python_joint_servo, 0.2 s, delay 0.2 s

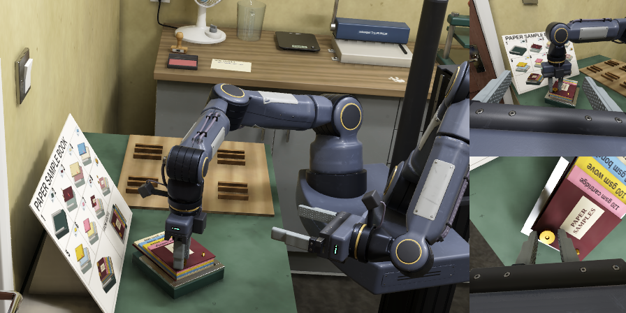R joints -14 83 60 48 -74 90 90, 551 128 76, -1 0 -100, -52 -85 0, 30. L joints 52 11 0 116 72 84 33, 405 327 270, 69 -72 -7, -72 -68 -9, 110. Torso joints 534. Base. Camera 920 1366 966, -32 -84 -44, -95 31 9
right.servo_j([-0.246, 1.450, 1.041, 0.842, -1.298, 1.567, 1.566])
right.gripper.move(0.030)
left.servo_j([0.915, 0.185, -0.009, 2.024, 1.252, 1.469, 0.582])
left.gripper.move(0.110)
torso.move(0.534)
base.move(0.000, 0.000, 0.000)

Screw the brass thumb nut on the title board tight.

right.servo_j([-0.248, 1.462, 1.064, 0.832, -1.322, 1.585, 0.666])
left.servo_j([0.915, 0.187, -0.009, 2.024, 1.252, 1.469, 0.579])
torso.move(0.535)
